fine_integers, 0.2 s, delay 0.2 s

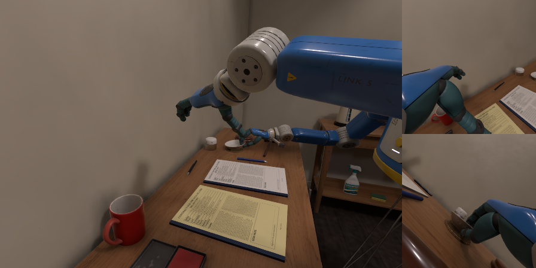R 637 -254 31, 69 20 -69, 67 19 72, 7, tips 16 37 124, 19 58 125, 5 60 123. L 621 334 280, 6 -53 -84, -97 15 -17, 96, tips 15 29 113, 21 -123 114, 4 -123 115. Base. Camera 475 780 406, 35 -89 -30, -93 -36 0
63747,-25386,3090,15170,20159,8537,685,1597,3745,12396,1910,5815,12474,517,6047,12344,62139,33390,28024,17460,-21363,6770,9600,1527,2931,11336,2116,-12260,11355,393,-12276,11463,0,0,0

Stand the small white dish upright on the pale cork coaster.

63750,-25357,3201,15161,20163,8542,1419,1509,3731,12392,1995,6484,12471,393,6927,12249,62112,33380,28052,17456,-21362,6779,9600,1534,2934,11337,2110,-12266,11349,382,-12254,11537,2,-3,0
